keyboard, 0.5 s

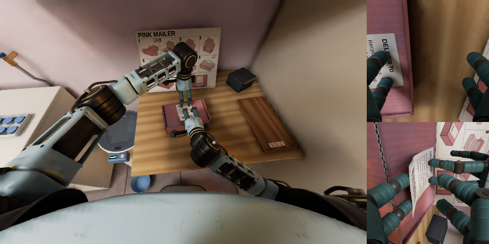R 23 440 308, -18 44 88, -9 -90 43, 29, tips 19 -27 130, 19 19 130, -19 19 130, -19 -27 130. L -2 457 442, -3 99 12, -20 -12 97, 92, tips 18 54 131, 19 -55 131, -19 -54 131, -19 54 131. Base. Head 0 58. Camera 1402, 0 85 53, 100 0 0

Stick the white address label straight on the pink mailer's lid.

R> x29 thumb 0 26 -7 index 0 -33 -15 middle 0 -33 -15 ring 0 38 -13 L> j1 x1
